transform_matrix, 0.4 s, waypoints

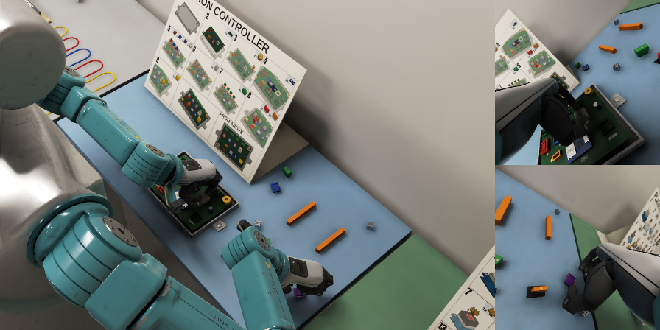R 399 -302 818, 2 -1 -100, 80 -60 3, 23, tips 16 21 106, 17 73 107, 6 43 75. L 394 3 825, 6 0 -100, -100 0 -6, 4, tips 18 -33 107, 18 -59 109, 6 -45 63. Base. Camera -57 -648 1917, 42 47 -78, 76 -65 1
right matrix: 0.604 0.796 0.023 0.399 0.797 -0.604 -0.012 -0.302 0.005 0.026 -1.000 0.818; gripper: 0.023; thumb: 0.016 0.021 0.106; index: 0.017 0.073 0.107; middle: 0.006 0.043 0.075
left matrix: -0.004 -0.998 0.059 0.394 -1.000 0.004 -0.003 0.003 0.003 -0.059 -0.998 0.825; gripper: 0.004; thumb: 0.018 -0.033 0.107; index: 0.018 -0.059 0.109; middle: 0.006 -0.045 0.063
base: 0.000 0.000 0.000

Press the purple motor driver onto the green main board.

right matrix: 0.604 0.796 0.024 0.399 0.797 -0.604 -0.012 -0.302 0.005 0.026 -1.000 0.819; thumb: 0.016 0.020 0.106; index: 0.016 0.073 0.107
left matrix: -0.003 -0.998 0.059 0.395 -1.000 0.003 -0.002 0.007 0.001 -0.059 -0.998 0.827; gripper: 0.000; thumb: 0.018 -0.037 0.104; index: 0.020 -0.049 0.103
